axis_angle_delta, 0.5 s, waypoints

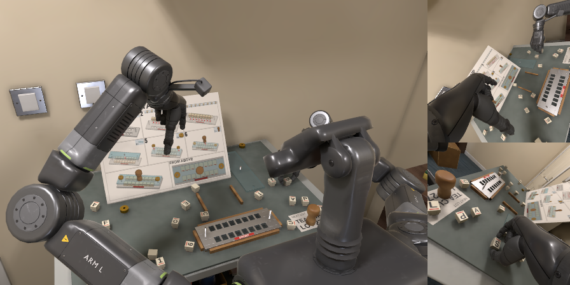R 533 -270 31, 0 4 -100, -6 100 4, 18, tips 15 23 125, 16 70 125, 6 43 74, -10 40 66, -22 39 59. L 458 144 320, 0 0 -100, -83 56 0, 72, tips 15 12 123, 15 -105 124, 6 -43 74, -10 -40 66, -22 -39 60. Base. Camera -206 332 723, 78 -34 -52, -38 -92 4

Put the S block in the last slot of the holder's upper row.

right position: 0.0 0.1 -0.1; gripper: 1.0; thumb: 0.0 0.6 0.0; index: 0.0 -0.4 0.0; middle: 0.0 0.0 0.0; ring: 0.0 0.0 -0.1; little: 0.0 0.0 0.0
left position: 0.0 0.0 0.0; rotation: 0.06 1.00 -0.06 0.1; gripper: 5.4; thumb: 0.0 -1.1 0.1; index: 0.0 1.7 0.1; middle: 0.0 0.0 0.0; ring: 0.0 0.0 0.0; little: 0.0 0.0 0.0
base: 0.0 0.0 0.0
